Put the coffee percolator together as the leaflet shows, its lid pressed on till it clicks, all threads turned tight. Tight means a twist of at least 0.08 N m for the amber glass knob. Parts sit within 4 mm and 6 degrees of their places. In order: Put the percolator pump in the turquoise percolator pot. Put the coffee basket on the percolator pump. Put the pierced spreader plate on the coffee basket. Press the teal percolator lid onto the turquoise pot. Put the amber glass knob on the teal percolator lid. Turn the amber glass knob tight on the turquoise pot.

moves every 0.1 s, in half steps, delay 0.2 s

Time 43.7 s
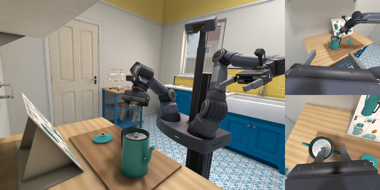C510 R484552390472582450413500549047e492499497 L589512389411542481481505598110e624475475

R433528580502514500500
R436534576502514500500
R437540572500512500500
R439546571500512500500
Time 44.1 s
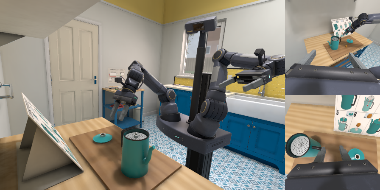C510 R469557406467582454418500558047e488497511 L589512389411542481481505598110e624475475

R437552572500514498500
R441550569500514500500e484514546
R444550565500512500500e485516540
R451552558500510500500
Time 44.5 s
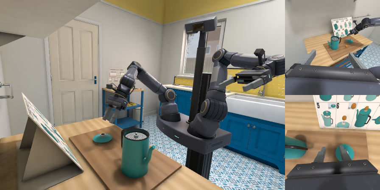C510 R456568421463582457424500565047e485499521 L589512389411543481481505598110e624475475

R469548537500506500500
R487544518
R497534506
R502524502
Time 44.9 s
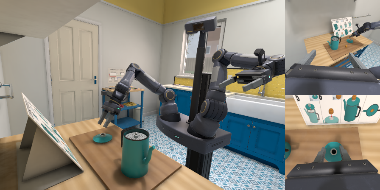C510 R449577429461582459427500569047e483501526 L589512389411543481481505598110e624475475

R502512502
hold
hold
hold
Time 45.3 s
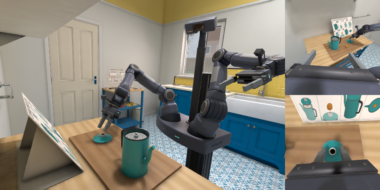C510 R448582430461582459427500569047e482503525 L589512389411543481481505598110e624475475

hold
R502498500
R502498498
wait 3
R502508500
R502518500
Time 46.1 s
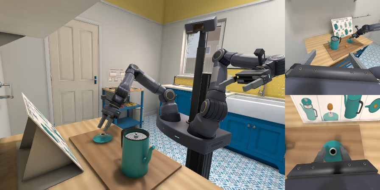C510 R449582429461582459427500569047e482503525 L589512389411543481481505598110e624475475

R504528501
R502534500
R502530500
R502520500
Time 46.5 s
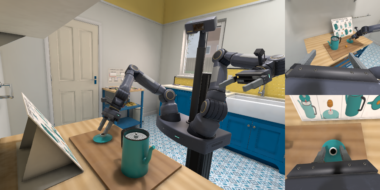C510 R449586429461582459427500569047e481505524 L589512389412543481481505598110e624475475

hold
R502502502
hold
R502498502500502500460
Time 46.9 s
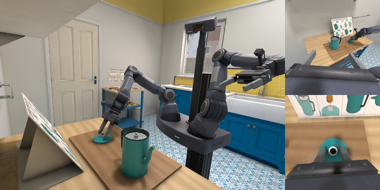C510 R449590429461582459427500569047e480506522 L589512389412543481481505598110e624475475

R502498500500502500460
R502498500500500500460
hold
R500498502500500500461
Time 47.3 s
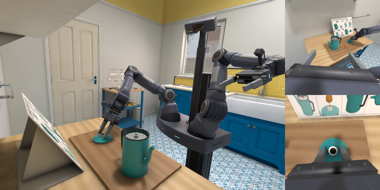C510 R449591429461582459428500569039e480506522 L589512389411543481481505598110e624475475

R502498500
hold
hold
hold
hold
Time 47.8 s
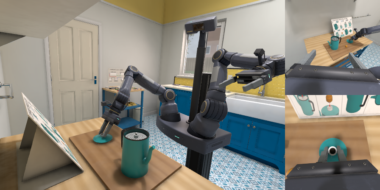C510 R449591429461582459428500569029e480506522 L589512389412543481481505598110e624475475

hold
R502484500
R504468499
R512444488500496500500
R525428474500494500500
R540420458500492500500
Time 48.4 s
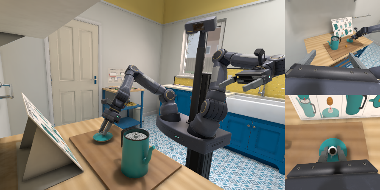C510 R450585428461582459427500569029e481504523 L589512389412543481481505598110e624475475

R550420448500490500500
R552422444500488502500e513486472
R555422441500488502500
R555426441500488500500
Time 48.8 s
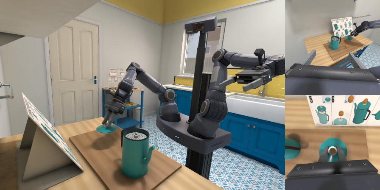C510 R459568417464582456423500563029e485499519 L589512389412543481481505598110e624475475

R558426437500488500500
R560434437500488500500
R562440434498488500500
R567450430498488500500
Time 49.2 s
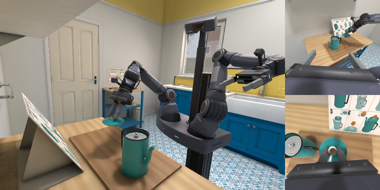C510 R471553404468583454417500556029e488497509 L589512389412543481481505598110e624475475

R570458425500486500500
R572476423500486500500
R572488423498488502500
R567496430498490502500
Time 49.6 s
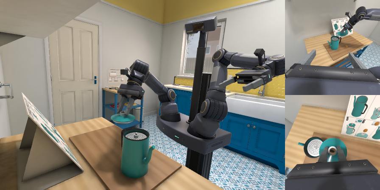C510 R483545390473583451413500549029e492497499 L589512389412543481481505598110e624475475

R555500443500492500500
R537508464500494500500
R517514485
R505516497
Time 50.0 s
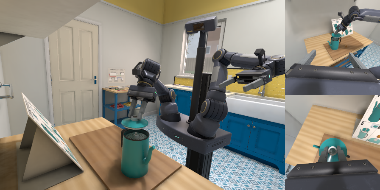C510 R496546375476583449410500543029e499501483 L589512388412543481481505598110e624475475

R502516502
hold
R501502504
R502498502
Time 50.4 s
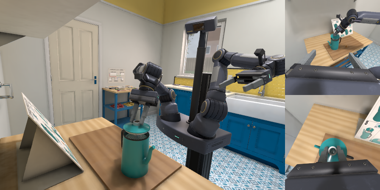C510 R497549375476582449409500542029e499502482 L589512388411543481481505598110e624475475

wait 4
R499498504
hold
hold
R501496504
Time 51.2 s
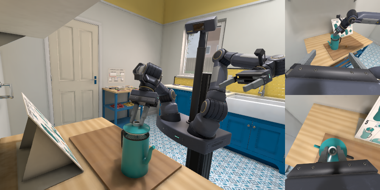C510 R497549375476582449409500542029e499502482 L589512388411543481481505598110e624475475

hold
R502498502
R502506502
R501514504
R499518504
R499518504
